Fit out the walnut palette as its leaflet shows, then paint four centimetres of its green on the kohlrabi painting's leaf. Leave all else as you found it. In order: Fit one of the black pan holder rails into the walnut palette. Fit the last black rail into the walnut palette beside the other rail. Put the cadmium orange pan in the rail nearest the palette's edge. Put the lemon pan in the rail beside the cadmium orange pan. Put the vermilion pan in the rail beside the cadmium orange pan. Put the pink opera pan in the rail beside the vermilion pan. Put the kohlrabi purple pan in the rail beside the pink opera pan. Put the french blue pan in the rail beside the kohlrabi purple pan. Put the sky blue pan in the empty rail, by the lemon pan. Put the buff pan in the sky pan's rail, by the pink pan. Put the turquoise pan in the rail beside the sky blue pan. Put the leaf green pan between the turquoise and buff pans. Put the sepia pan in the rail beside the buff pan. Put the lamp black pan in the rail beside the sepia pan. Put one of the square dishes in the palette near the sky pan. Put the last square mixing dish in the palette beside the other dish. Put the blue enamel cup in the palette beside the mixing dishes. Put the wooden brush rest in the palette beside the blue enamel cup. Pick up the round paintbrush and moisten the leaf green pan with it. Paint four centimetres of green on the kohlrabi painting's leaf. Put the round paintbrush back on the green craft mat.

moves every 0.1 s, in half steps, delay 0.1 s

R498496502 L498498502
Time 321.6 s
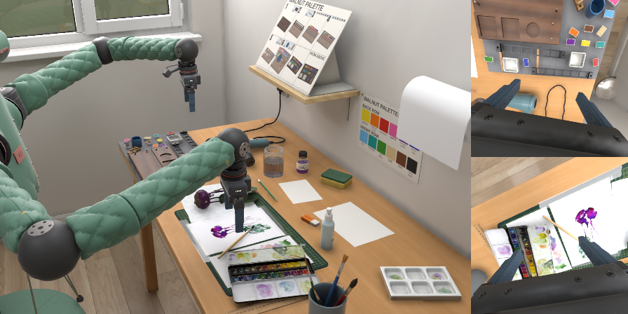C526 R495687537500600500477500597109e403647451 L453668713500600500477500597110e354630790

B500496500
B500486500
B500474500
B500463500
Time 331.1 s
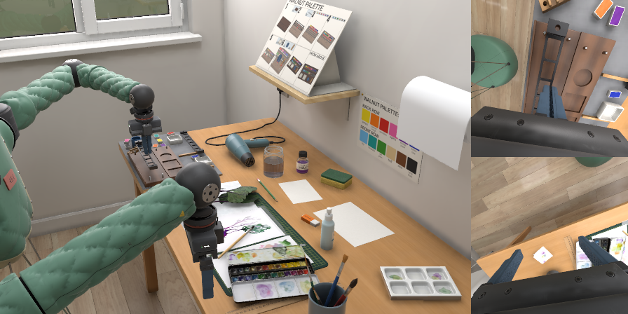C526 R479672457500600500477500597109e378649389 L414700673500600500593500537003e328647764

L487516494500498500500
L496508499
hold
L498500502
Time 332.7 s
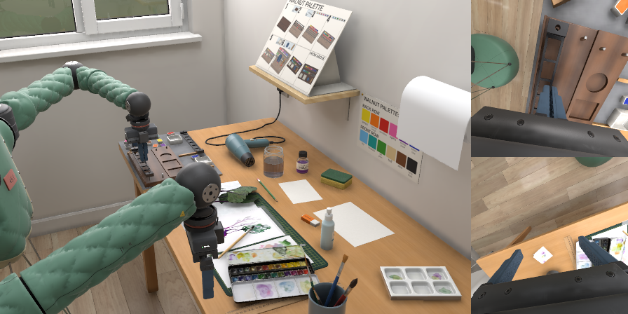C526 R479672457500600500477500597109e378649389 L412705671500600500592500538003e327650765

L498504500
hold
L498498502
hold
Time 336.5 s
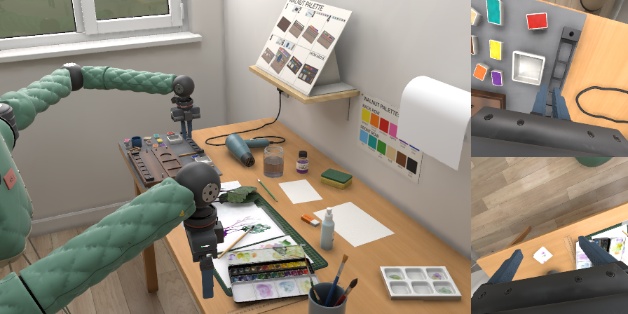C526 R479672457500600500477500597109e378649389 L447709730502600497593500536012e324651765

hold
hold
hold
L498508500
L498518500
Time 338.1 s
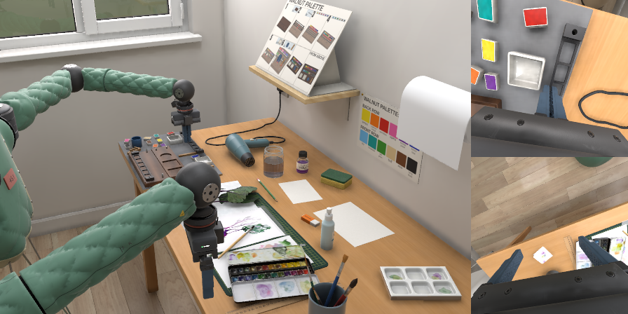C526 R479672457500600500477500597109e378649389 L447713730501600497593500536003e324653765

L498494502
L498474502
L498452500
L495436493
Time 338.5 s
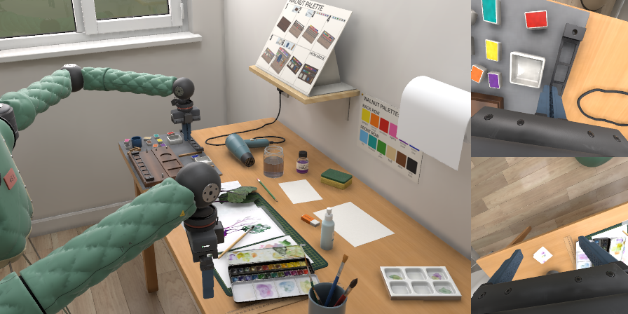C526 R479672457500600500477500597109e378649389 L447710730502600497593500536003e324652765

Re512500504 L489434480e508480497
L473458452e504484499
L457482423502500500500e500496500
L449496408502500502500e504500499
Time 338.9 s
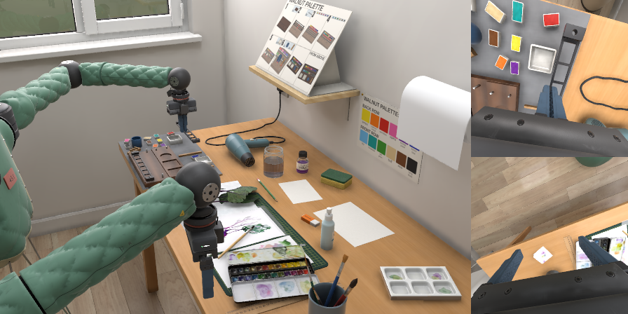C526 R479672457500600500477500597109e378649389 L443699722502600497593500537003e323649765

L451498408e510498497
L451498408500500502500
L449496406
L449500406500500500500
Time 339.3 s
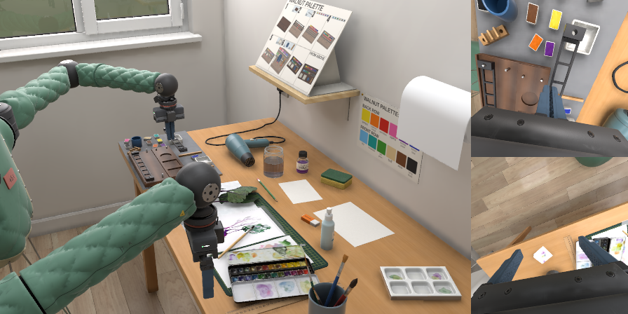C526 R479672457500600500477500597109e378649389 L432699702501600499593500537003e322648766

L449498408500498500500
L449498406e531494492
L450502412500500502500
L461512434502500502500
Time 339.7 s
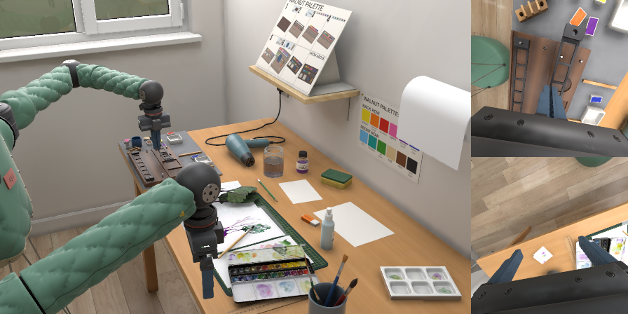C526 R479672457500600500477500597109e378649389 L421699681501600499593499538003e325648765

L476522458
L489520480
L495512495
hold
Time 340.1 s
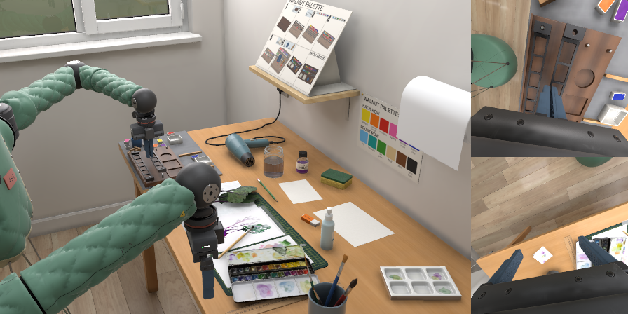C526 R479672457500600500477500597109e378649389 L417703673500600500593500538003e330649764

L498500502
hold
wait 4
L498500500
L498504500500498500500
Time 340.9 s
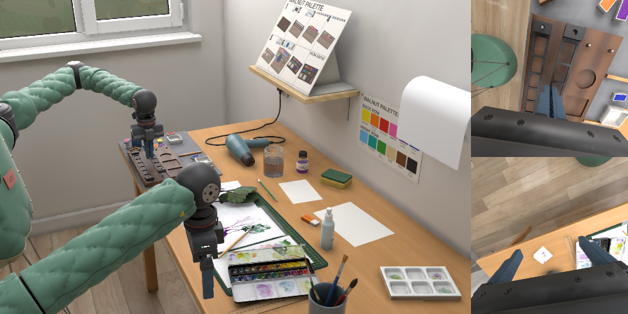C526 R479672457500600500477500597109e378649389 L417704673500600500593500538003e330649764

L498504502
L498504502
L498504502
L498504500
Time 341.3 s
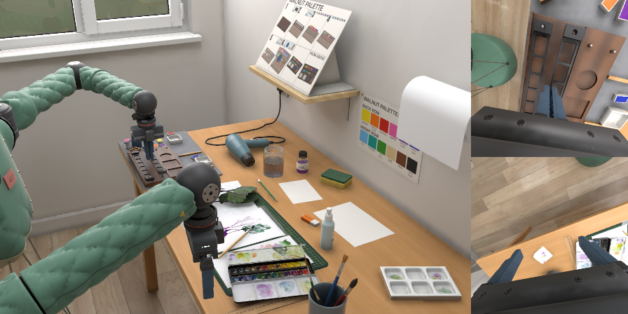C526 R479672457500600500477500597109e378649389 L417705673500600500592500538003e330650764

L498504500
L498504502
hold
hold
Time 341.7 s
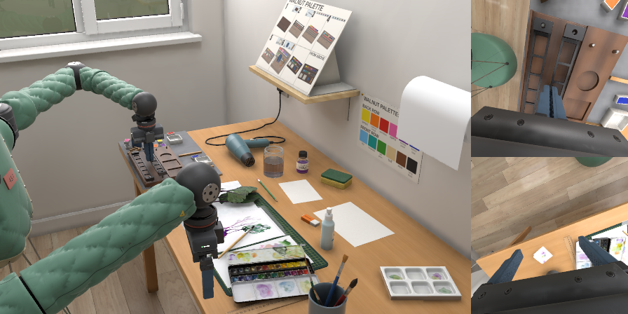C526 R479672457500600500477500597109e378649389 L417706673500600500592500538003e330650764

hold
L498504502
L498510502
L498514500
L498512500
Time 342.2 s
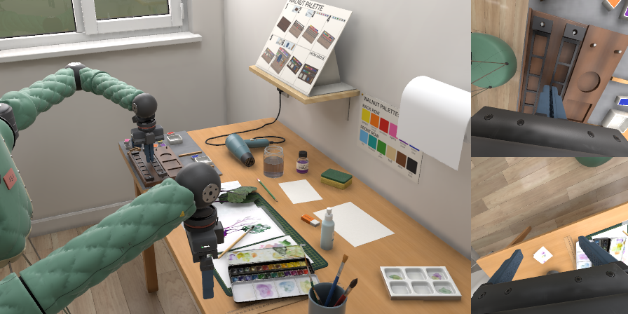C526 R479672457500600500477500597109e378649389 L417708673500600500592500538003e330651764

L498506502
hold
hold
L498500502500500500510
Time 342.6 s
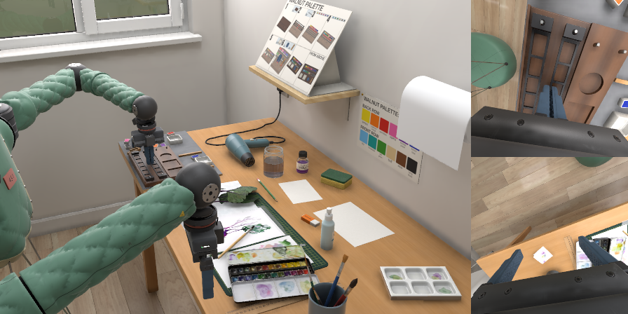C526 R479672457500600500477500597109e378649389 L417710673500600500592500538003e330651764

L498500502500500500509
hold
hold
L498486500500496500500
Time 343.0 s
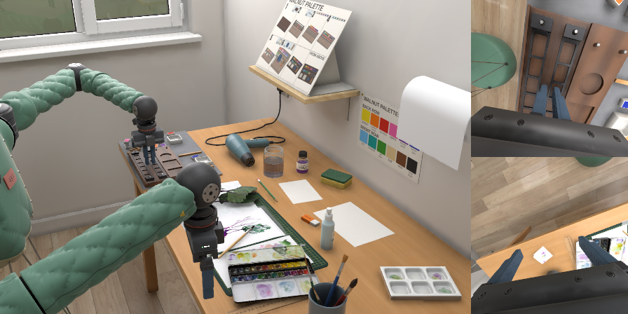C526 R479672457500600500477500597109e378649389 L417710673500600500592500538012e330652764

L498464500500490500500
Re508500503 L499454508500480500500e500480500
L497458520500470498500
L497470536500466500500
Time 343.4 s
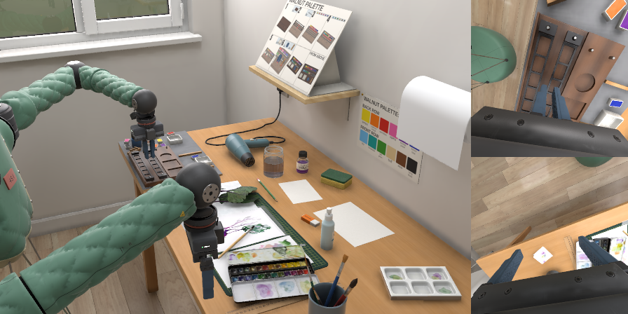C526 R479672457500600500477500597109e378649389 L417703674500600500587500549012e329649764

L496486554500464500500
L497496562500464500500
L495498564498462500500
L495498562500462500500
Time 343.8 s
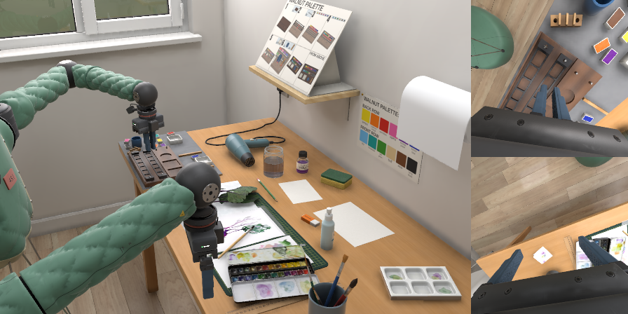C526 R479672457500600500477500597109e378649389 L417700685500600500571500570012e321649766

L497498564500464500500
L497498564500464498500
L495498564500464498500
L495500562500464500500e469496502
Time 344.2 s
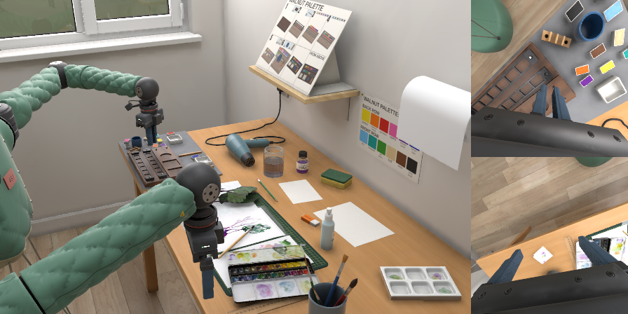C526 R479672457500600500477500597109e378649389 L416700699500600500548500588012e311650767

L495500562500464500500
L497498562500464500500
L496504556500464500500
L496514544502466500500
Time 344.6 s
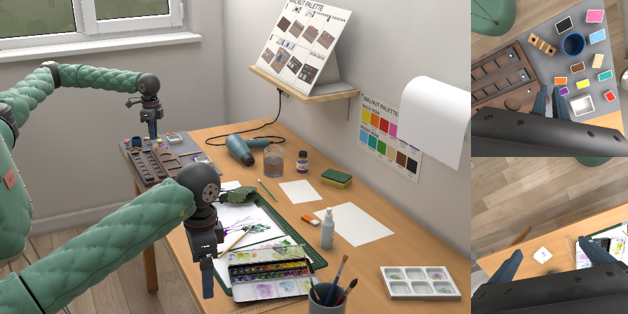C526 R479672457500600500477500597109e378649389 L416701713500600499522501597012e302650768

L496526526502468500500
L498528512500476500500
L497518504
L498508500
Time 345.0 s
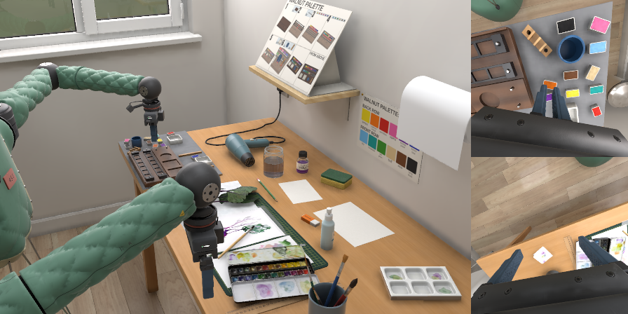C526 R479672457500600500477500597109e378649389 L415706718500600500502500600012e299651768

hold
hold
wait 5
L498498502500500500526
hold
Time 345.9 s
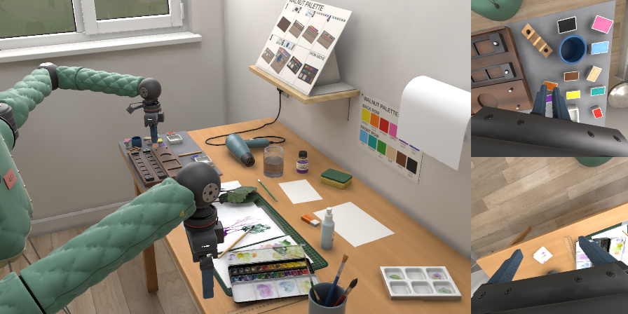C526 R479672457500600500477500597109e378649389 L415707718500600500502500600012e299652768

hold
hold
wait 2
L500504500
L500514502
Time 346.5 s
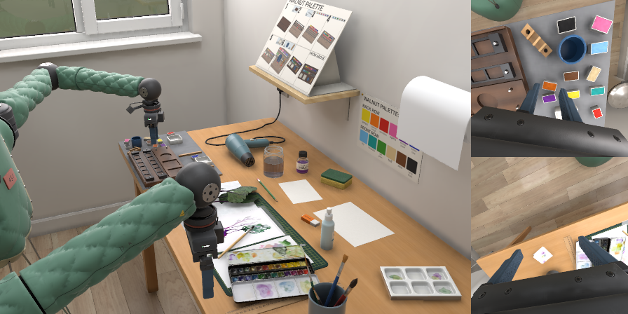C526 R479672457500600500477500597109e378649389 L415707718500600500502500600038e299652768

L498522502
L498524502
L498518500
hold
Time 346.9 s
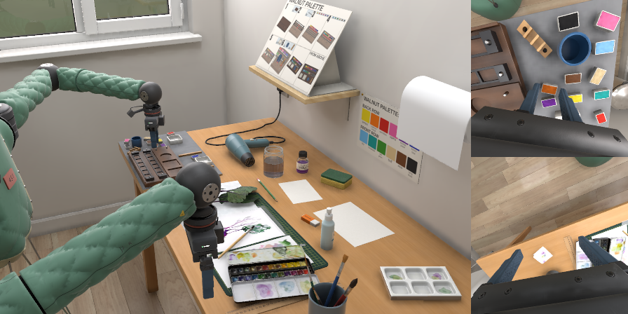C526 R479672457500600500477500597109e378649389 L415711718500600500502500600038e299652768

hold
hold
L498498502500500498462
hold
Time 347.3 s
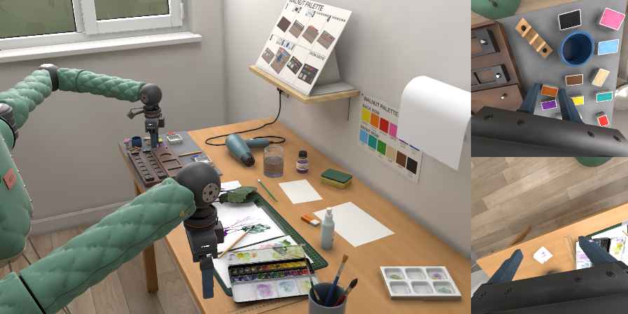C526 R479672457500600500477500597109e378649389 L416712718500600500502500600038e299653768

L498498500
hold
hold
hold
L498484502500498500500
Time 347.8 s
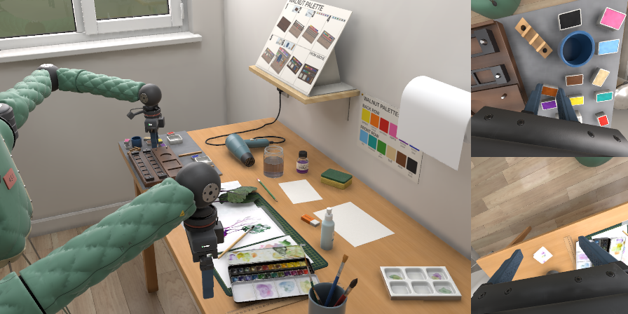C526 R479672457500600500477500597109e378649389 L415713718501600500502500600029e299653768

L498460502
L499442490500494500500
L498434469500488500500
L500446443500484500500e539482498
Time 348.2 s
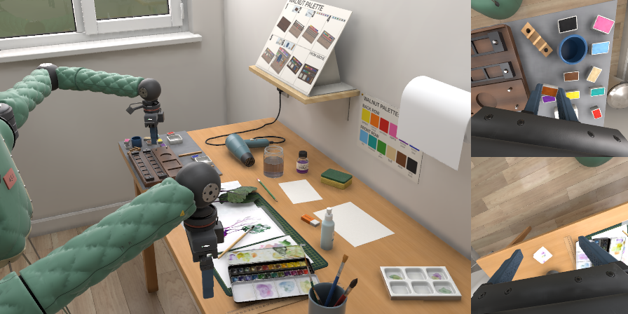C526 R479672457500600500477500597109e378649389 L415705717501600500500500600029e299652768

L500474419500484502500
L500492401500484500500
L499500397500484500500
L497498398498486500500
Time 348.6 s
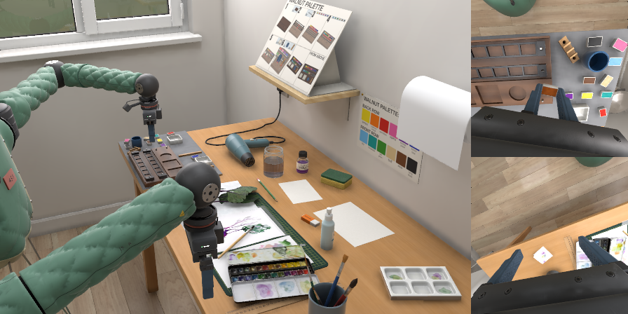C526 R479672457500600500477500597109e378649389 L416699700501600501487499599029e309649767

L497498396498486500500e578488489
L499498399498484500500
L499498397498484500500
L498500401498486500500
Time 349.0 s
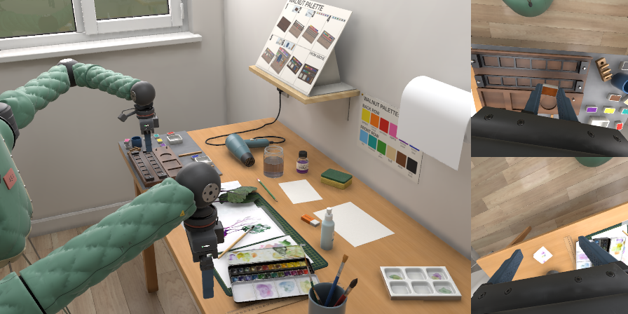C526 R479672457500600500477500597109e378649389 L416698678501600500476500597029e325647765

L499500399500484500500
L499510421500486500500e583496474
L499528451498488500500
L497532481498492500500
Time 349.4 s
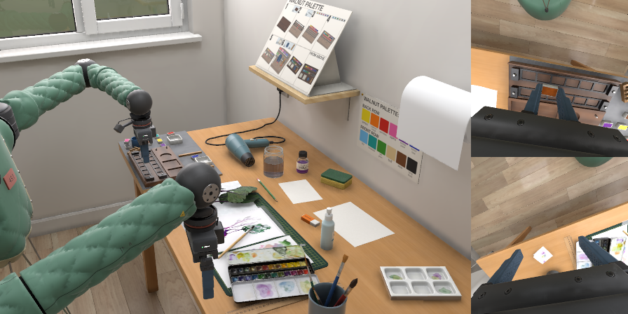C526 R479672457500600500477500597109e378649389 L416700657500600501465499594029e344646760

L496522497
L498508502
L498502502
L500500502
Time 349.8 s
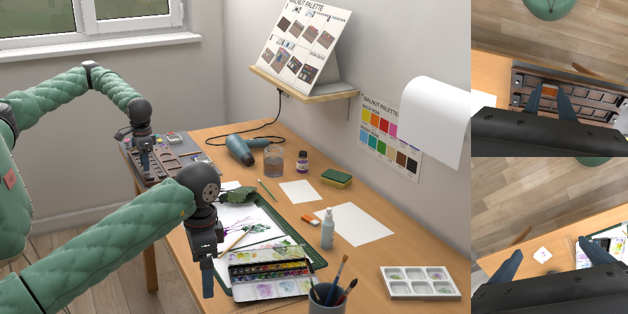C526 R479671457500600500477500597109e378648389 L416705654500600500462500592029e346648759

hold
L498498502
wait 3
L498500502
L496504501
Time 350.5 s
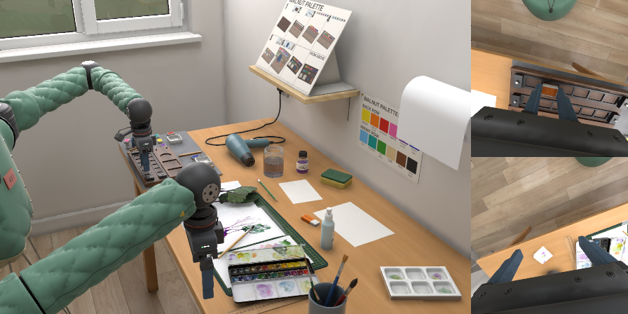C526 R479672457500600500477500597109e378648389 L416705654500600500462500592029e346648759

L496506501
L498506502
L498504502
L498504502
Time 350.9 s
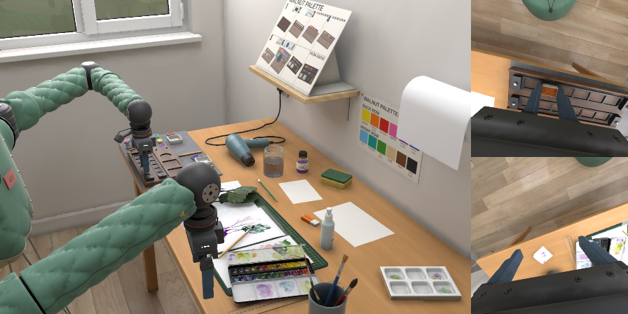C526 R479672457500600500477500597109e378648389 L416707654500600500462500592029e346649759

L498504502
L498506502
hold
hold
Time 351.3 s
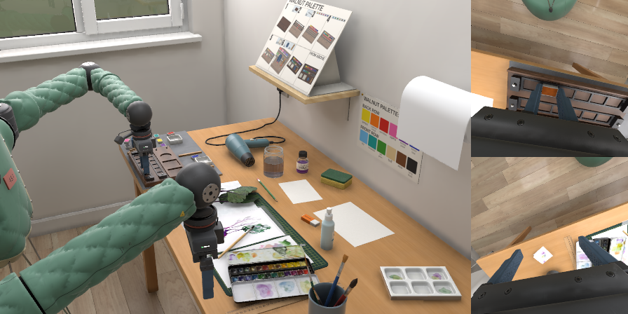C526 R479672457500600500477500597109e378648389 L416708654501600500462500592029e345649759

L498502502500502500510
L498502502500502500506
L498502502500500500500
L498498500
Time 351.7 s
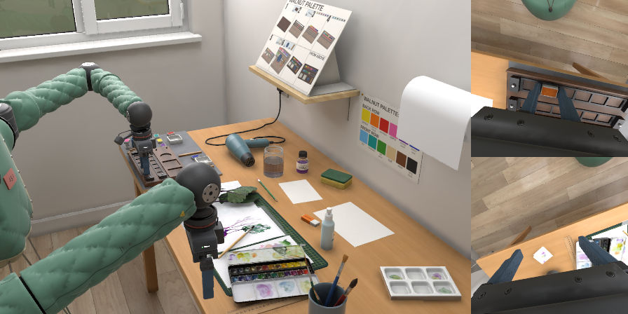C526 R479672457500600500477500597109e378648389 L416709655500600500463500593035e345650759

L498484502500504500500
L497464504500512500500
L497458518500520500500
L498470538500530500500
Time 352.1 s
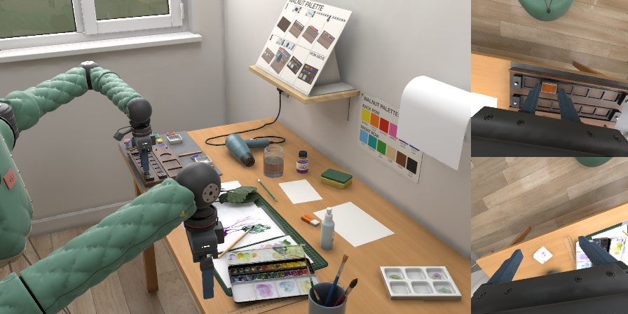C526 R479672457500600500477500597109e378648389 L416704655501600500468500595035e345648760

L500484557500536500500e455498516
L500494567500536500500e449496515
L500498571500536500500
L500498569500538500500
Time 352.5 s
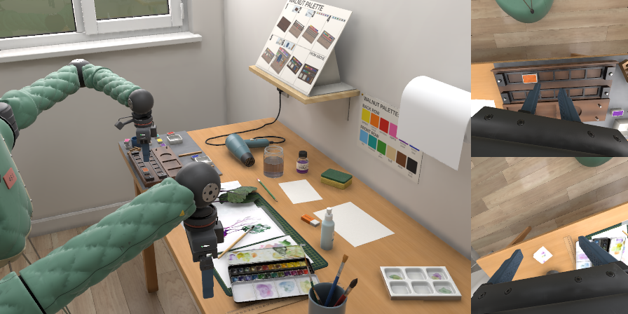C526 R479672457500600500477500597109e378648389 L416701668500600500494500600035e335647763

L502496569500538500500
L500500571500538500500
L500498569500536500500
L500498571502536500500
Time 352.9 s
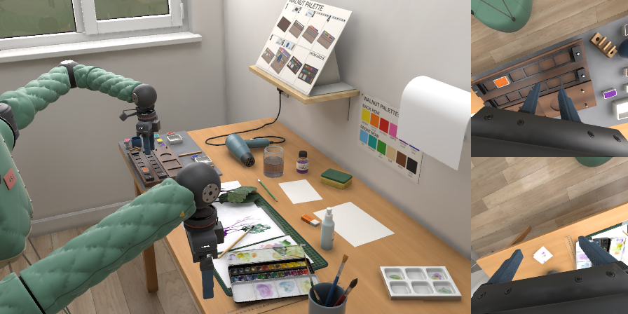C526 R479672457500600500477500597109e378649389 L416701683500600499523501597035e323649766

L500498569502536498500
L502498571500538498500
L500498571500538500500
L500498569500536500500e471500502
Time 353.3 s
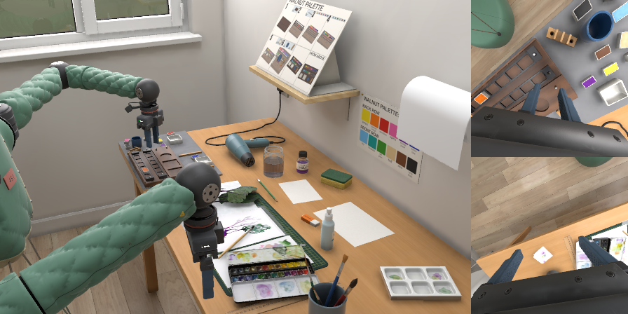C526 R479672457500600500477500597109e378649389 L417701698500600499549500587035e312650767

L500498569500536500500e471496502
L500498571502538500500
L500498569502536500500
L500498569500536498500
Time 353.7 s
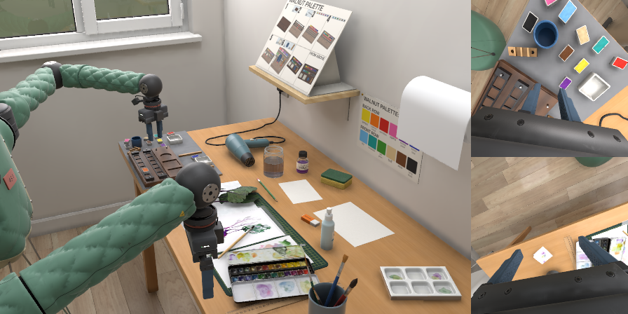C526 R479672457500600500477500597109e378649389 L417701713500600500572500569035e304650768

L500500569500536498500
L500500567500538500500
L500508555500536500500
L499522536500532500500
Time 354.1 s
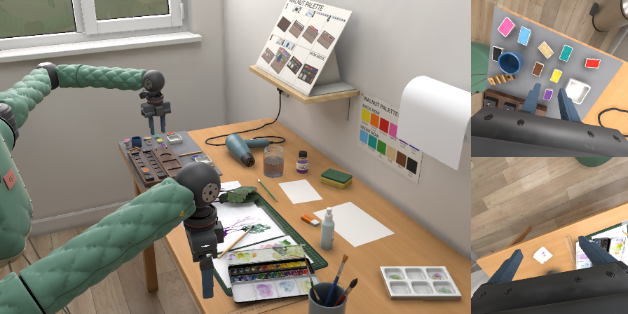C526 R479671457500600500477500597109e378649389 L418702728500600499588501547035e298651768

L499526518502524500500
L499516506
L498506502
L498502500
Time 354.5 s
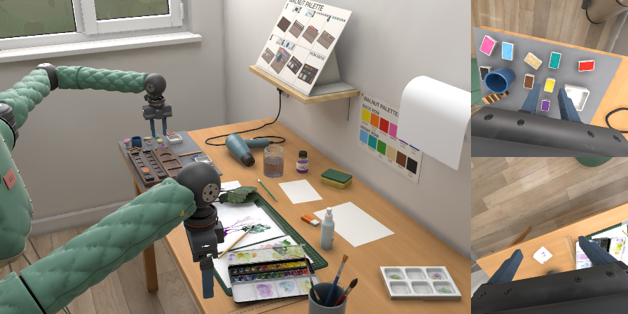C526 R479672457500600500477500597109e378649389 L418707732499600500594501534035e297652768

hold
hold
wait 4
L498508500
L498518500
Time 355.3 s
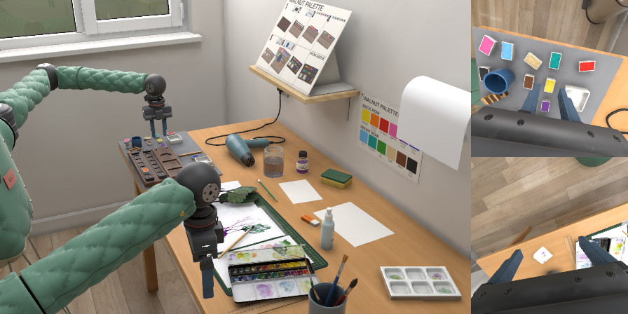C526 R479672457500600500477500597109e378649389 L418707732499600500594500534035e297652768

L498524502
L500522502
L498512500
hold
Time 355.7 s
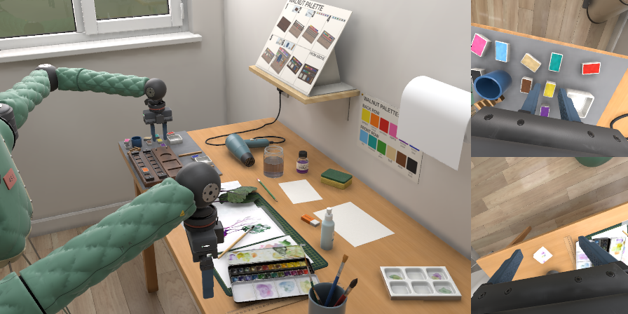C526 R479672457500600500477500597109e378649389 L418712732499600500594500534035e297653768

hold
hold
L498498500500500498465
hold
hold
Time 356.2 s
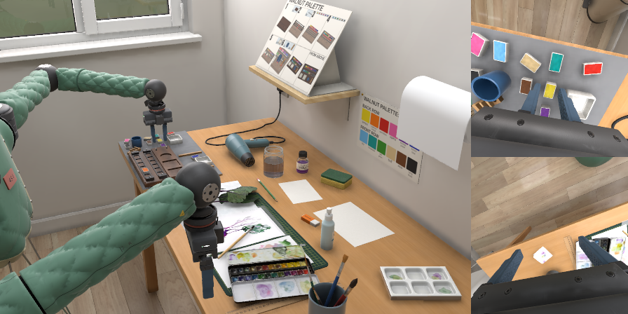C526 R479672457500600500477500597109e378649389 L418712732500600500594500534035e297653768

hold
hold
hold
L500486502
